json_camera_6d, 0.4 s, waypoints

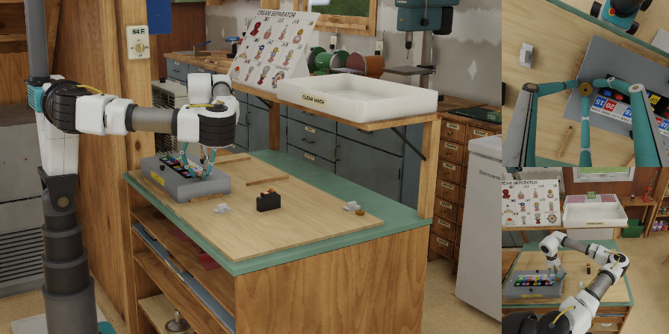R -160 24 1939, 1 95 30, -35 -28 89, 33, tips 0 -22 199, 20 12 199, -19 12 199. Base. Camera 1558, -1 -95 -30
{"arm": {"position": [-0.160, 0.024, 1.939], "rotation": [-0.936, 0.112, -0.333, -0.351, -0.281, 0.893], "gripper": 0.033, "thumb": [0.000, -0.022, 0.199], "index": [0.020, 0.012, 0.199], "middle": [-0.019, 0.012, 0.199]}, "base": [0.000, 0.000, 0.000]}

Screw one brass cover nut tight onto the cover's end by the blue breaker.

{"arm": {"position": [-0.160, 0.018, 1.937], "rotation": [-0.238, 0.294, -0.926, -0.971, -0.063, 0.230], "gripper": 0.035, "thumb": [0.000, -0.023, 0.199], "index": [0.020, 0.012, 0.200], "middle": [-0.021, 0.012, 0.200]}, "base": [0.000, 0.000, 0.000]}
